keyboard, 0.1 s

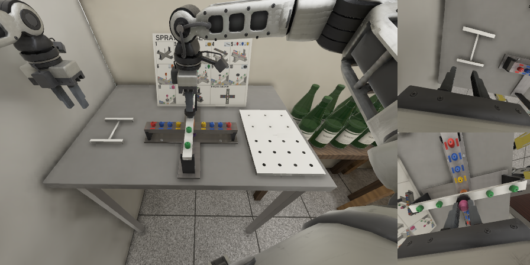R -28 280 388, -2 100 0, -2 0 -100, 21. L -374 271 379, 0 100 -1, 100 0 -1, 36. Base. Head -20 46. Camera 418, 0 72 69, 100 0 0

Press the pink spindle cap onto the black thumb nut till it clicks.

R> x20
